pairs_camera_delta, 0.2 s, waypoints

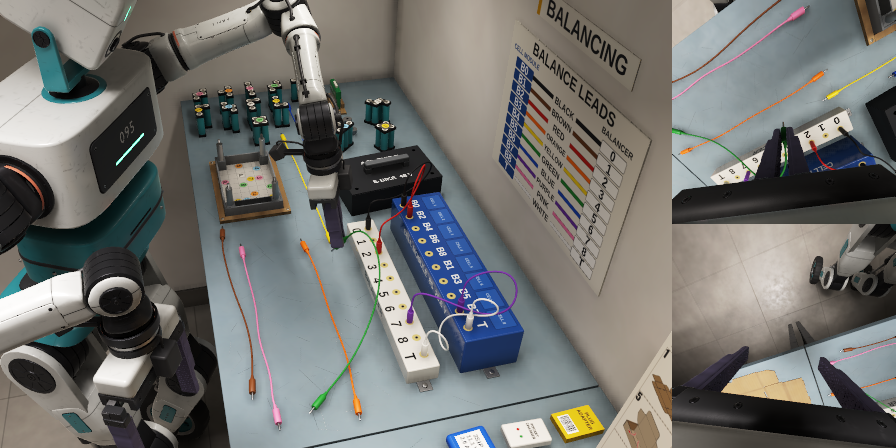R -224 268 923, 8 79 61, 25 -61 76, 128. L 3 27 1341, 14 78 60, 12 -62 77, 11. Base. Camera 982, 0 -78 -63

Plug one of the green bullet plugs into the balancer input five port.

R: position x=+0 y=+0 z=+0 | L: position x=+29 y=+9 z=-28 rotation rx=-0.4 ry=-2.2 rz=-17.2 grip=-11
